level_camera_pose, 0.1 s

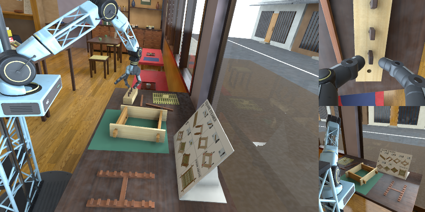R -175 562 1444, -7 100 1, -99 -7 9, 24, tips 0 -25 176, 30 124 157, 0 22 178, -30 125 157. Camera 663, 4 45 89, 100 -9 0
R456640611493600501401493509024t500500500i500500500m500500500r500500500

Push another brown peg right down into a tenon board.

R456644611493600501401493509024t500500499r500499500
